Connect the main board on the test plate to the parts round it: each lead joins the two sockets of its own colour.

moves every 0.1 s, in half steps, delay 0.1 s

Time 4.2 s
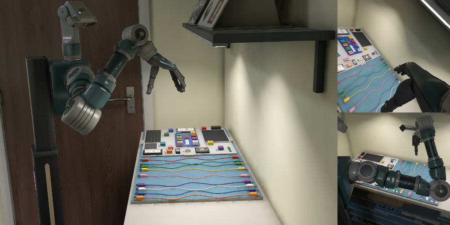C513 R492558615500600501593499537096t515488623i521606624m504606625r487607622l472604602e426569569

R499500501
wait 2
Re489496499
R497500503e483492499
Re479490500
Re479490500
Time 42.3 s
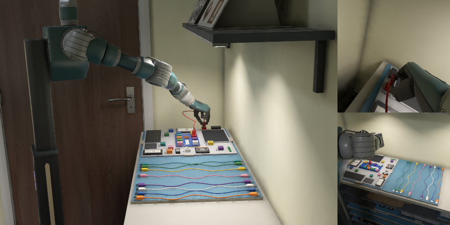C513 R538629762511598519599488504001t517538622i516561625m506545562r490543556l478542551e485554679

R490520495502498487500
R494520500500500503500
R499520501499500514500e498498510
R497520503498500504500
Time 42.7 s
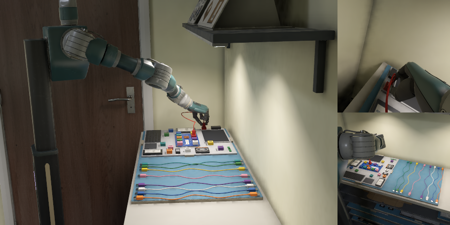C513 R538630761515597521598483505000t517538622i516562625m506545562r490543556l478542551e485555676

R493522504498500489500
R494522500499500499500
R500522497499500514500
R500522497499500511500
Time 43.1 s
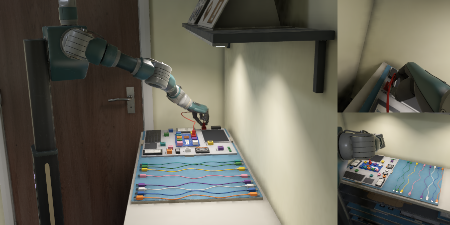C513 R537630761516597520598483505000t517539622i515562625m506545562r490543556l478542551e485555677

R497522500499500499500
R494522500499500496500
hold
hold
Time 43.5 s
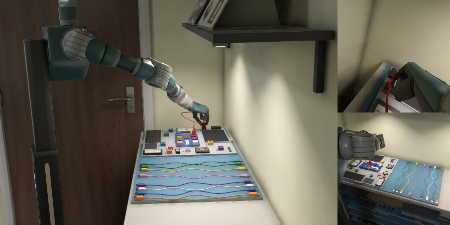C513 R537630761516597521598483505000t517539622i515562625m506545562r490543556l478542551e485555677

R497510500500500500500t502525489i506468485
R497500503t500517494i504476491r500500499
R497496503t500511497i503482494
R496494501t499508498i502486496
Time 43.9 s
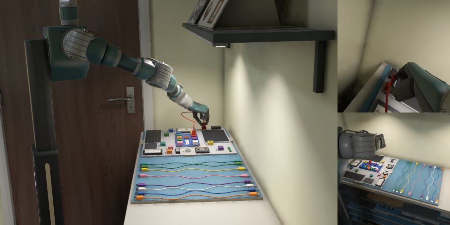C513 R538629761516597521598483505001t517537623i515562625m506545562r490543556l478542551e485555676

Rt500506498i502490497
R496496501t499505499i501492498
Rt499503499i501493498m500500501r500500501l500500501
Ri501494499m500500503r500499502l501499502
Rt500502500i501495499m500499504r500499503
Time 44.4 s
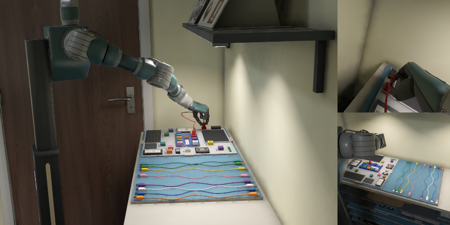C513 R538629761516597521598483505003t516536623i515563626m507545563r490543556l478542551e486554676

Rt500501500m500499504r500499503l501499502
R496498501i501495499m500499503r500499503l500499502
R494498500i500496499m500500503l500499502
Rr500499502l500499502
R496498501m500500502
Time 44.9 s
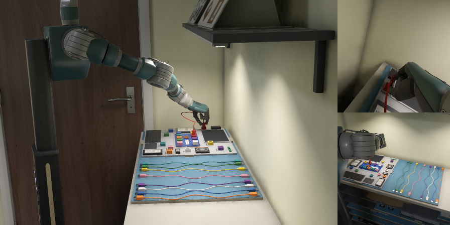C513 R537629761516597521598483505003t516535624i515563626m507543568r490541560l478540554e486554675

Rt499501500m500500502r500500502l501500502
hold
Ri500498500r500500501l500500501
Rt501500500i500501500m500500499r500500499l499500499
Rt500499500
Rt500498500i500501500l500500499
Rt500497500i500502500
Rt500497500i499503500
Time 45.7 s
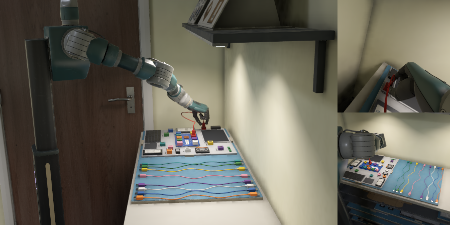C513 R537629761516597521598483505005t516534624i515565626m507544569r490541561l478540556e486554675

Rt500495500i500503499m500500502r500500502l501500501
Rt499495500i500501499l500500502
Rr500499503l501499502
Ri500499500m499500502r500500502l500500502
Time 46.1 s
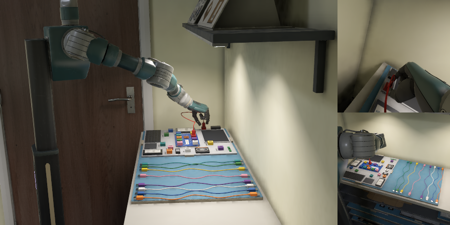C513 R537629761516597521598483505011t516529624i515568626m507543571r490541563l478540556e486554675

R497498500m499500502r500500502
R497496500m500500502l500500502
R497484500m500500502
R497462500r500500501e513476496
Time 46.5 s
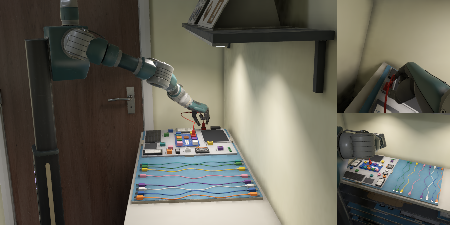C513 R537628761516597521598483505012t515528624i515567626m506543573r490541565l478539559e486554675

R497434500497506500500e518460500
R496406498490516501500e517450507
R492392494486524502500e513444518
R486388488481528503500e510440523
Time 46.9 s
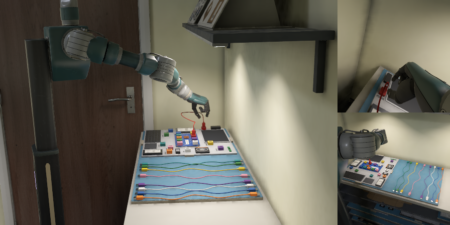C513 R537616761517597517599483500012t515528624i515567626m506543574r490541566l479539560e489547674

R477398472481532506500e509446519
R466416453480534507500e508456506
R458444433480534507500e507474493
R452474420480534510500e507490483
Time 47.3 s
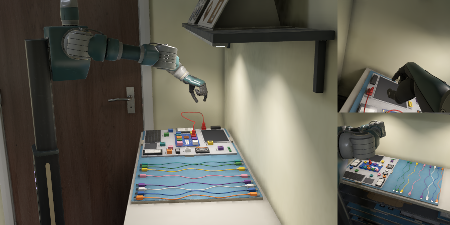C513 R533595754515599501597486481012t515528624i515567626m506543574r490541566l479539560e492536677

R451494415480534510500e505500479
R449500417481534512500e505502479
R451502418481534512500e508482482
R452502420482534513500e509464484
